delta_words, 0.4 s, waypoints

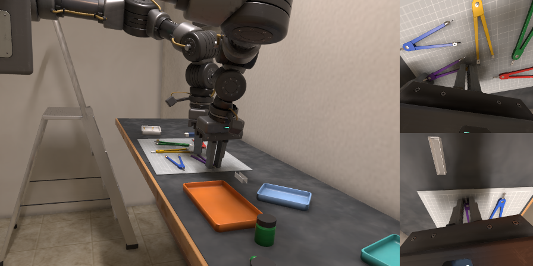R 50 240 771, -9 98 16, -87 0 -50, 15. L 10 233 870, 0 100 0, 16 0 99, 7. Base. Camera 257, 1 21 98, 100 -6 0

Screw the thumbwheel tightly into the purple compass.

R right 0 tipaway 0 close 6 L away 1 cw 58 close 7 B500500500
